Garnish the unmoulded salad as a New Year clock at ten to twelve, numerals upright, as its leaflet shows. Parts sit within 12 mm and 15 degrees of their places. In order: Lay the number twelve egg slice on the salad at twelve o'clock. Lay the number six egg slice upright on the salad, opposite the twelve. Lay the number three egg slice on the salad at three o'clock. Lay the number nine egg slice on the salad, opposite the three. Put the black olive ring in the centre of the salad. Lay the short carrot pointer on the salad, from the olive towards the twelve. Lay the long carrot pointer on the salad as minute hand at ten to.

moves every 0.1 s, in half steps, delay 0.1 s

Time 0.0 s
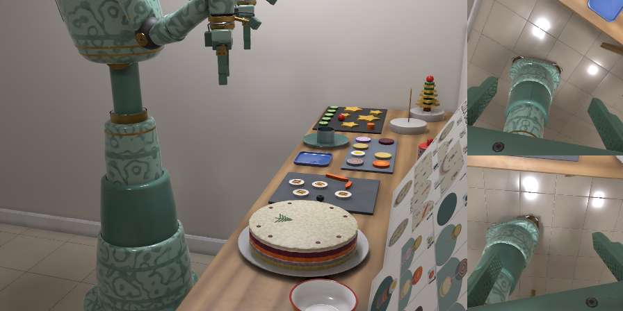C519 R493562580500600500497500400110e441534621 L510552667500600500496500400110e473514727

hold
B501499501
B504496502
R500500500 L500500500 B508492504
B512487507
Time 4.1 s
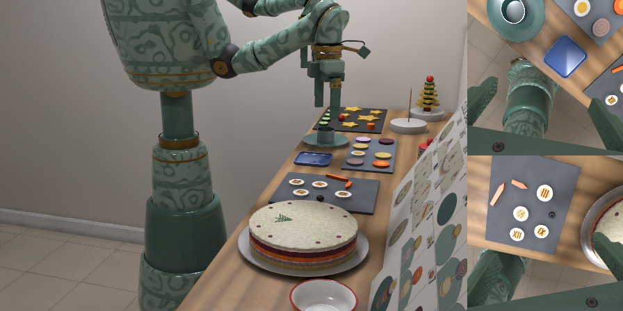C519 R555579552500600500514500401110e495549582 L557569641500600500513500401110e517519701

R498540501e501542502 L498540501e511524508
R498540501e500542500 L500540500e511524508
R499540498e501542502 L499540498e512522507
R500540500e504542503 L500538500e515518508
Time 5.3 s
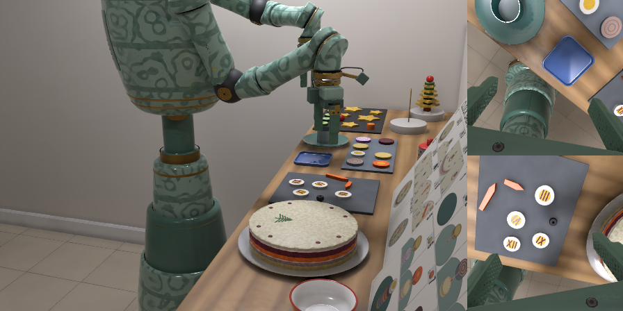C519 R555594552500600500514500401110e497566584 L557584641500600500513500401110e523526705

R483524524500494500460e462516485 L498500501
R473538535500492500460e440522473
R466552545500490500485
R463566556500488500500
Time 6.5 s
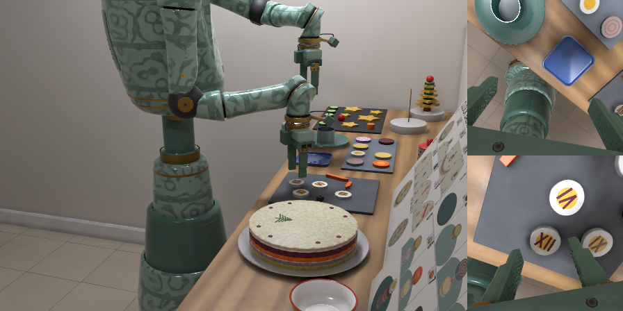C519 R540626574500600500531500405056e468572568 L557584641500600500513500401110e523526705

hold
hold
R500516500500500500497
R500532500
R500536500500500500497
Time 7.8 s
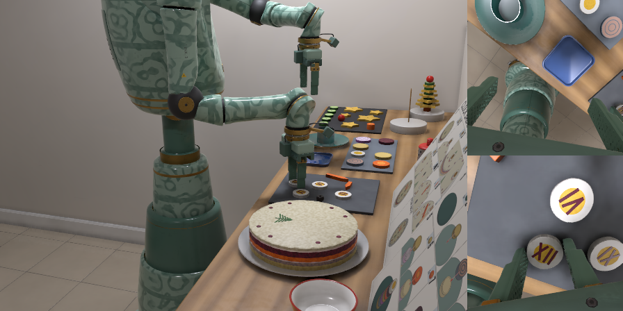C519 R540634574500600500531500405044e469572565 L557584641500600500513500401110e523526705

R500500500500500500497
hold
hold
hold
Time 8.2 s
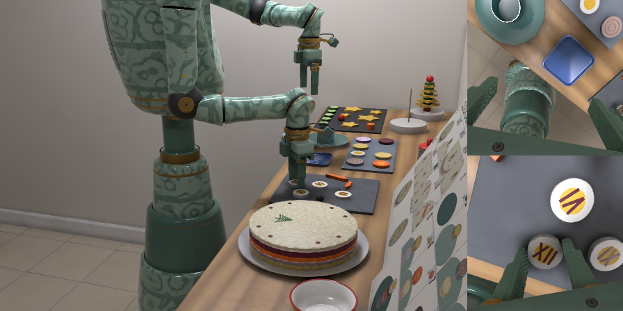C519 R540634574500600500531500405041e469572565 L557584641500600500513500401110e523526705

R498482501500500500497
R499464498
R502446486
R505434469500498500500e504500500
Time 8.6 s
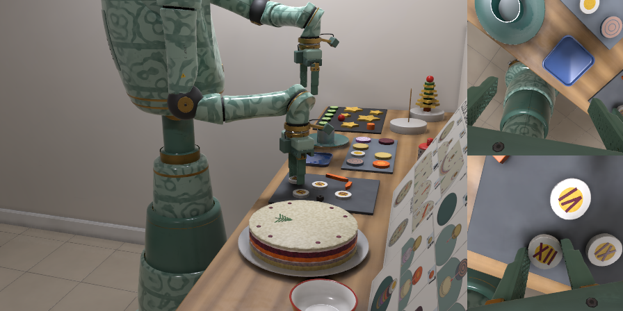C519 R540631574500600500531500405039e468572567 L557584641500600500513500401110e523526705

R510434442500498500497
R515444415500498500500
R518458400500496500500
R518468396
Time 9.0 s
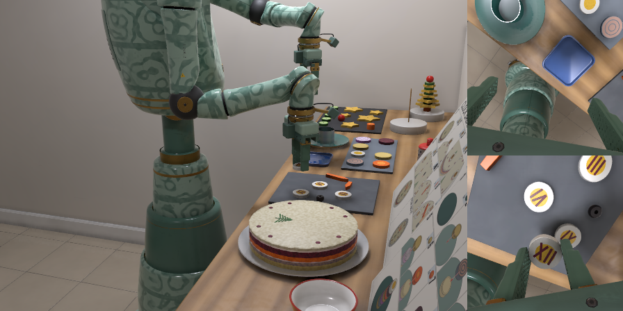C519 R541618565500600500532500405038e470572565 L557584641500600500513500401110e523526705

R518476391498496501497
R518480391
R518484391500496500500
R518488391
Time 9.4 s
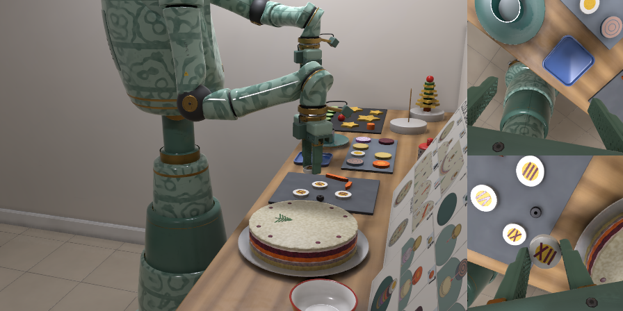C519 R546612540500600500535500406036e476570554 L557584641500600500513500401110e523526705

R518492391499498498500
R517496392499496498500
R518498391499496498497
R518502391
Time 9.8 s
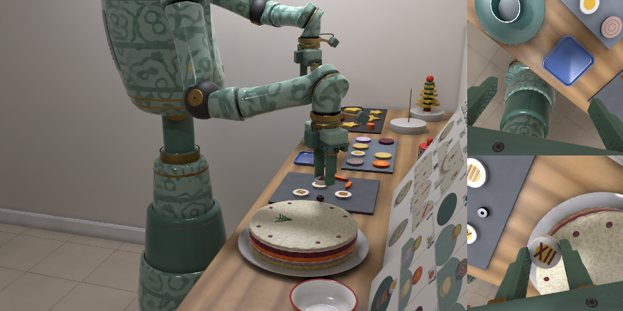C519 R549611520500600501537501407036e482565540 L557584641500600500513500401110e523526705

R518506394497498499500
R516510399497496499500
R514516418
R509518440
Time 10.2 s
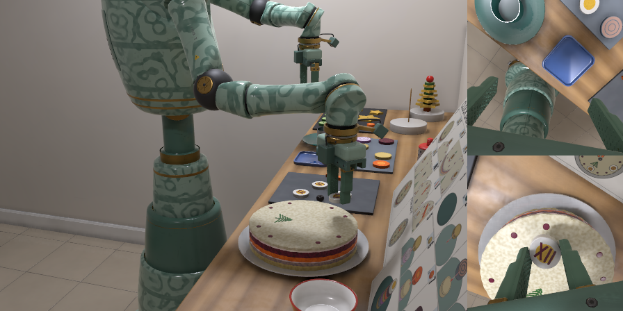C519 R553612495500600501540501408035e490556528 L557584641500600500513500401110e523526705

R505512469
hold
hold
hold
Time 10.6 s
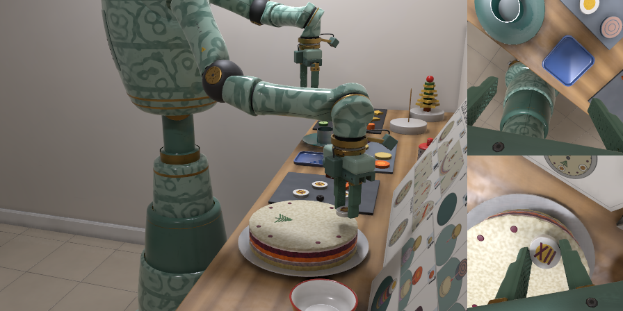C519 R555615486500600500540500408035e494552524 L557584641500600500513500401110e523526705

R498500501
R498500501500498500500
R497506499
R496518495
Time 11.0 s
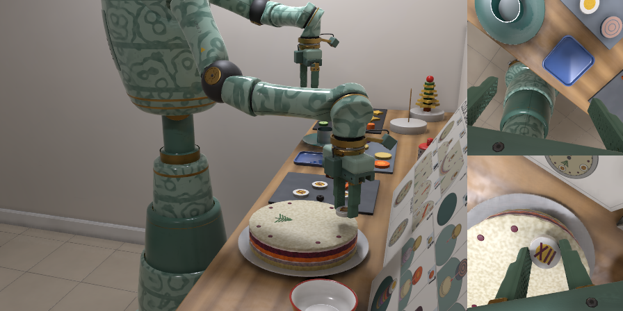C519 R555615487500600500541500409035e493552524 L557584641500600500513500401110e523526705

R496526495
R499528498
R500522500
R500512500
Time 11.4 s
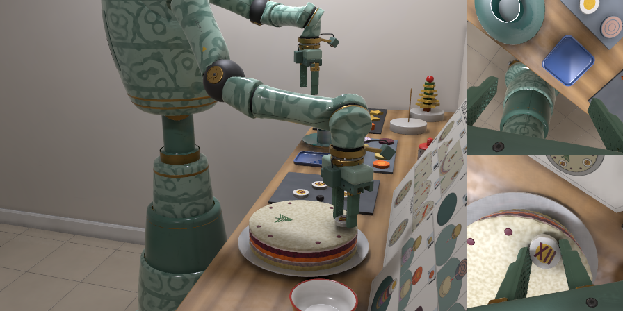C519 R554620486500600500541500409035e494552524 L557584641500600500513500401110e523526705

R500506500500500500521
hold
hold
hold
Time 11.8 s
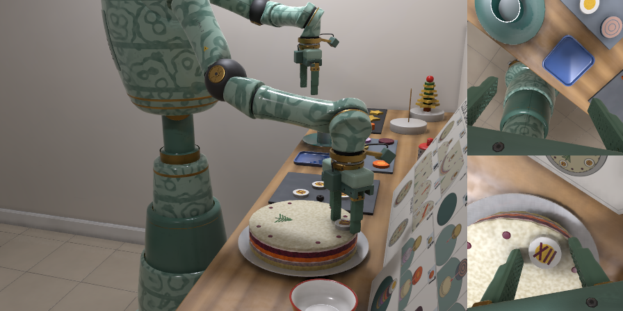C519 R554622486500600500541500409056e495551524 L557584641500600500513500401110e523526705

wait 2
R498482505
R499468512
R500462536
R500464564500498500500
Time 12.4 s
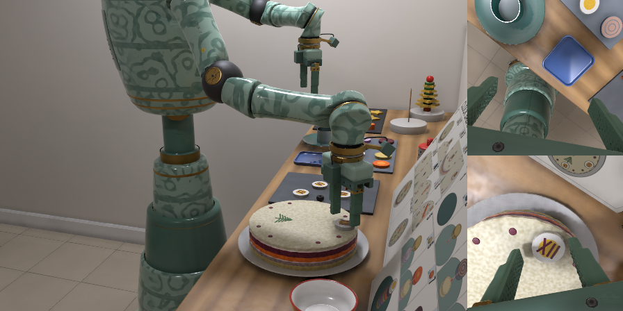C519 R554618488500600500541500409056e494552524 L557584641500600500513500401110e523526705

R499474589500494500500e474540543
R499486605501494502500
R499496614501494502500
R500500615501492502500
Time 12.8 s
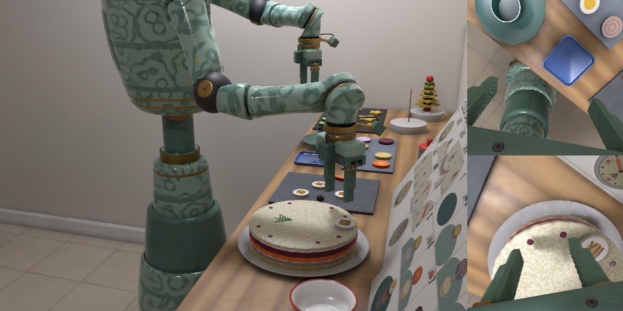C519 R554613507500600499544499410056e488560532 L557584641500600500513500401110e523526705

R499504614503492501500
R501508613503494501500
R502512615501494502500
R499516614500492500500
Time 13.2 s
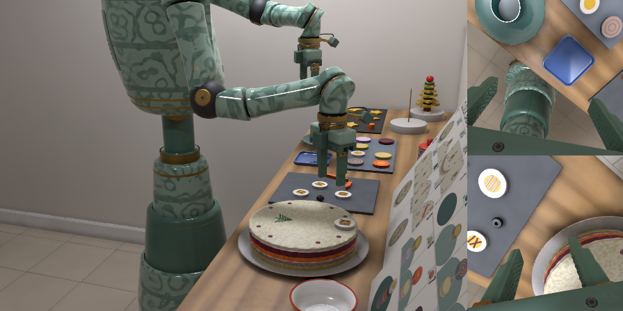C519 R555614530500600500548500412056e485566543 L557584641500600500513500401110e523526705

R498518612500492500500
R499524609503494501500
R500530606503494501500
R500534598500494500500
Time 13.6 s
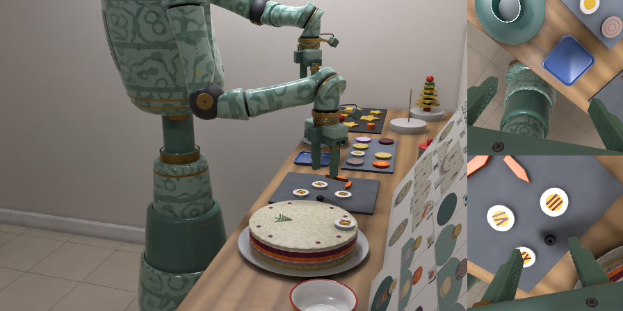C519 R555618554500600500552500415056e483569555 L557584641500600500513500401110e523526705

R499536576500494500500
R498534552
R500522527502496499500
hold
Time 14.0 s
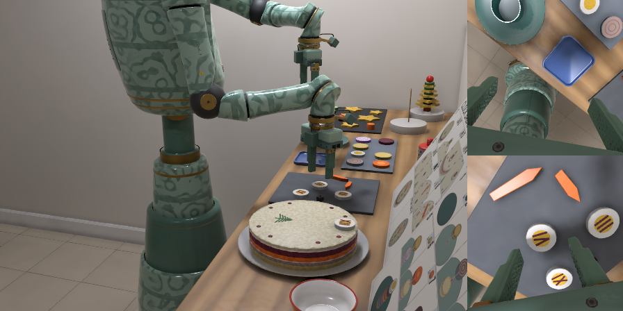C519 R555625567500600500555500417056e483571561 L557584641500600500513500401110e523526705

R500500500
hold
R498502501500500500497
R498516501
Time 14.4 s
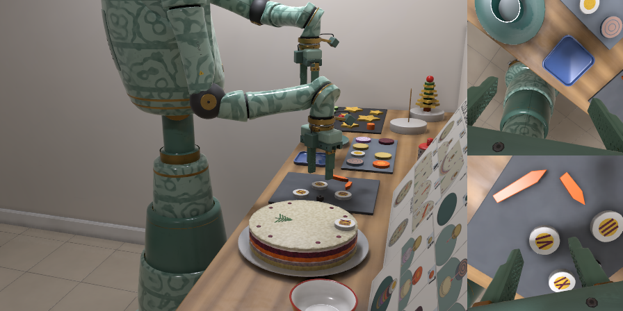C519 R555626569500600500556500417056e483571561 L557584641500600500513500401110e523526705

R498532501500500500497
R498534501
R498528501500502500497
R500516500
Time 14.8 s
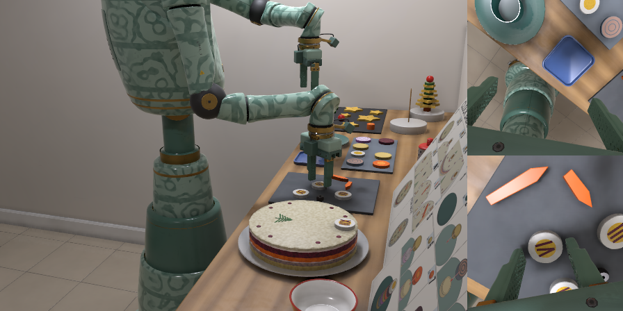C519 R555632569500600500556500417047e483570560 L557584641500600500513500401110e523526705

R500508500499500498497
hold
R500502500500500500500
R500500500
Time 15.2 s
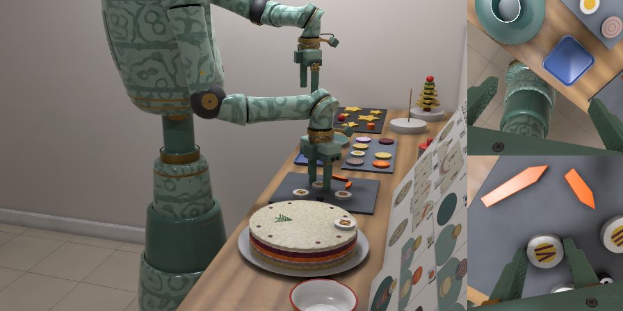C519 R555634569500600500556500417044e483570560 L557584641500600500513500401110e523526705

R500500500500500500497
hold
R498498501500500500497
hold
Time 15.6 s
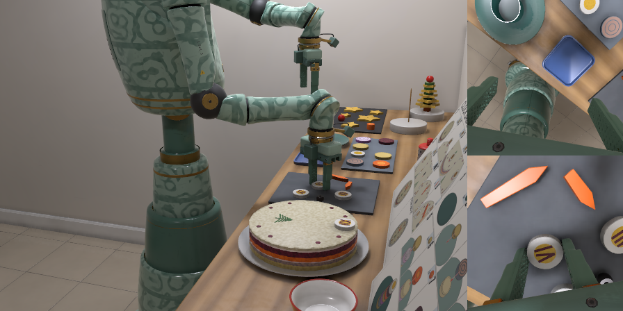C519 R555634569500600500556500417041e483570560 L557584641500600500513500401110e523526705

hold
R500500500500500500497
hold
hold
R499484498500500500497
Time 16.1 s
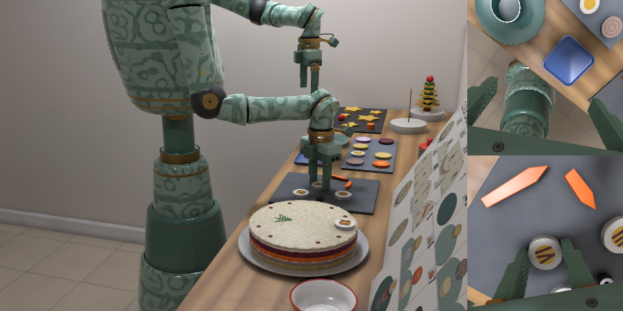C519 R555634569500600500556500417039e483570560 L557584641500600500513500401110e523526705

R498466496500502500500
R494450492500516500500
R488444484500532500500
R476442465500552500497
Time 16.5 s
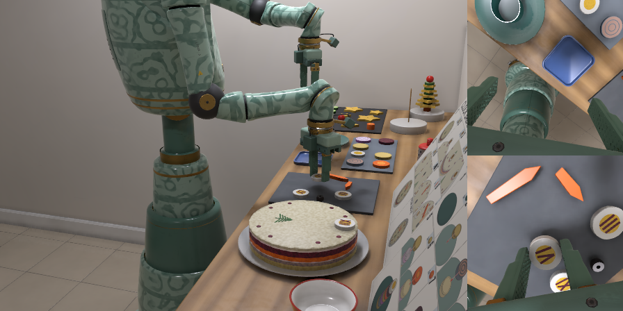C519 R554626568500600500549500413037e482571561 L557584641500600500513500401110e523526705

R466448448500568500500
R459458433500576500500
R454468427501578502500
R453476425501578502500
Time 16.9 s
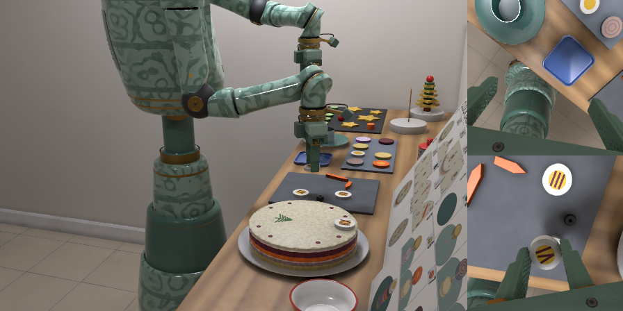C519 R547616556501600500503500400036e477572568 L557584641500600500513500401110e523526705

R452482423498578501500
R452486423498578501497
R451490422498578501500
R451492422501578502500
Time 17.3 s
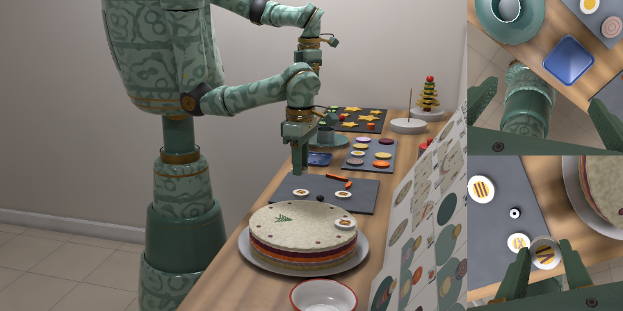C519 R537612540501600500449501414036e475572574 L557584641500600500513500401110e523526705

R454494422500578500500
R453496421498578501500
R451500422498578501500
R451502422500576500500
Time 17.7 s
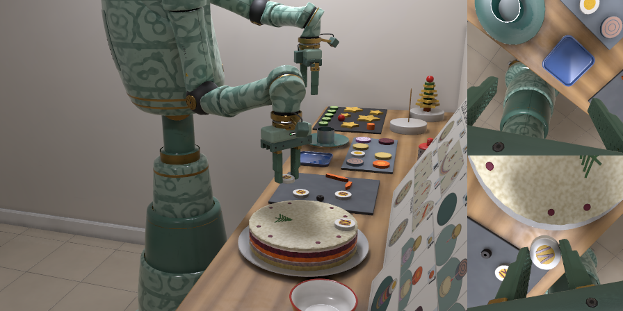C519 R528611526500600500414500449035e479572576 L557584641500600500513500401110e523526705

R453504421500576500500e522498472
R455508424500578500500e517498467
R457512430498576501500e517496465
R463516442498564501500e513496472
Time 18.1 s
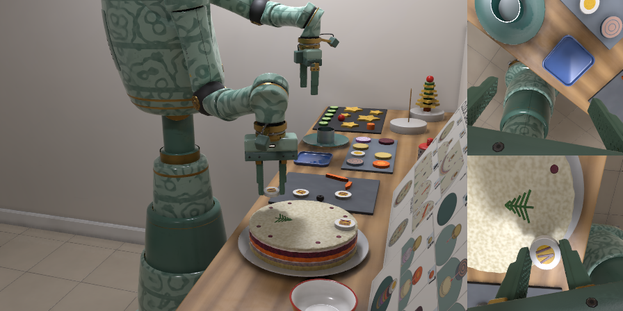C519 R517613508500600501400500509035e484571570 L557584641500600500513500401110e523526705

R475516457500550500500e507498477
R487510477500530500500e502500486
R494504492e498500496
Re498500501
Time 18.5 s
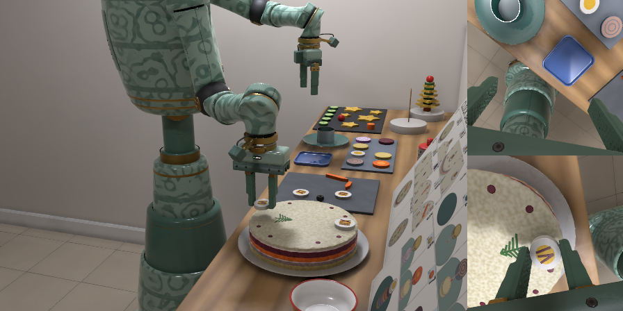C519 R513616500500600501408500539035e486571565 L557584641500600500513500401110e523526705

hold
hold
R500500500498504501500
R499502498498508501500
R499506498499512498500
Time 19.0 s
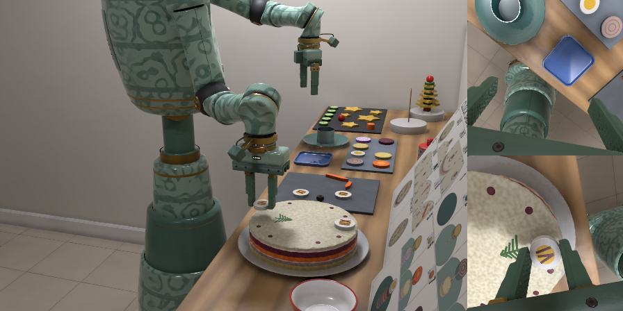C519 R513616500500600500408500540035e486571566 L557584641500600500513500401110e523526705

R499508498499516498500
R500508500500512500500
R501508502
R500514500
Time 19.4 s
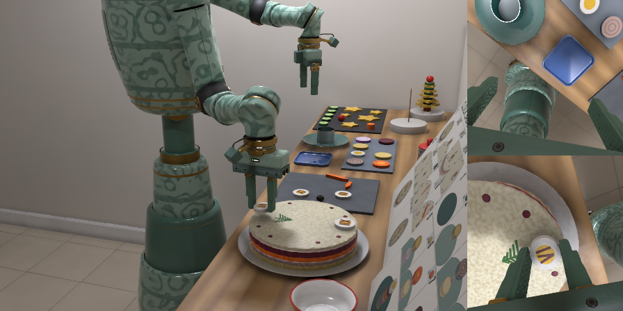C519 R513617499500600499412500548035e486570566 L557584641500600500513500401110e523526705

R498520501
R497516499
R500510500500500500521
hold
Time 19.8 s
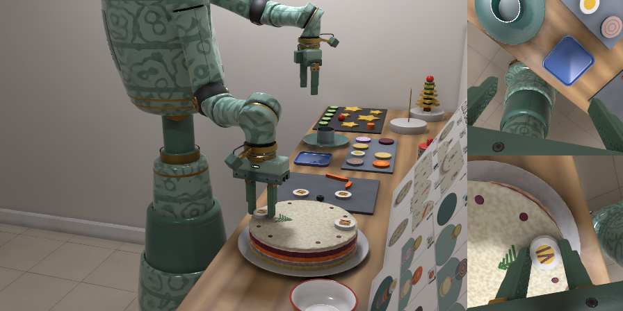C519 R513621500500600500413500549035e484571566 L557584641500600500513500401110e523526705

hold
hold
hold
hold
R501484502
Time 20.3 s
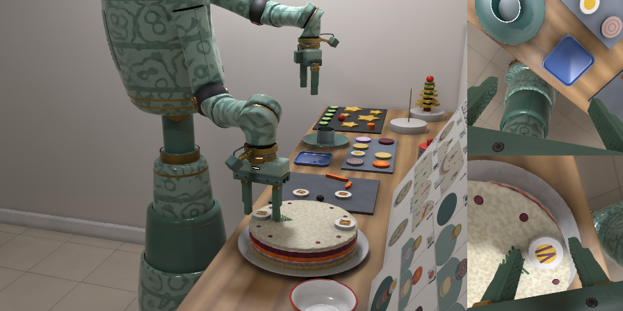C519 R513622500500600500413500549056e484571565 L557584641500600500513500401110e523526705

R505470506
R522464523
R540466541500498500500
R556474557
